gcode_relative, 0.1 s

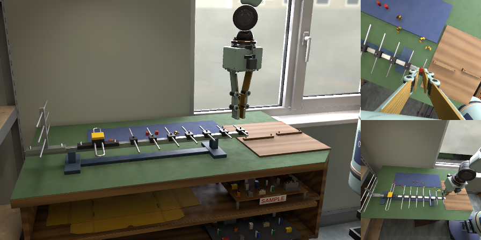R 529 -223 942, 1 -1 -100, -96 -28 -1, 14. Base. Camera 1046 933 1293, -23 -93 -29, -97 24 0

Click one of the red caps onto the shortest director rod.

G91 G1 X-0.8 Y1.4 Z-0.1 A0.0 B0.0 C0.0 S0.0
